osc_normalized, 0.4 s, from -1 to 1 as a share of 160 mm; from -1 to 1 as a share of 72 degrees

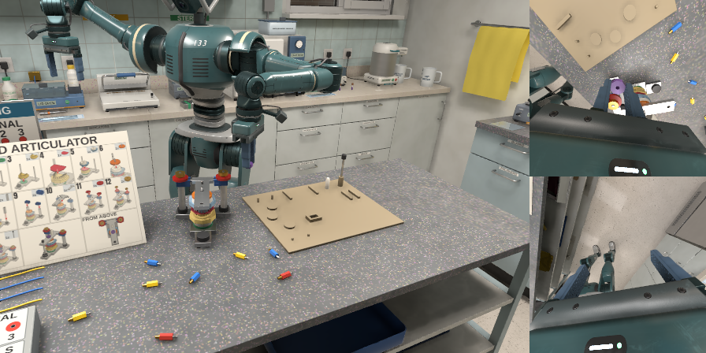R 375 -300 341, 0 0 -100, 0 -100 0, 110. L 423 395 188, -1 -1 -100, 100 6 -1, 24. Base. Camera 1299 813 600, -83 -35 -43, -40 92 3

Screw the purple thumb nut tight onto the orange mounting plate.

[0.000, 0.000, 0.000, 0.000, 0.000, 0.000, -1.00, 0.450, -0.392, 0.174, 0.003, -0.004, 0.269, 1.00, 0.000, 0.000, 0.000]
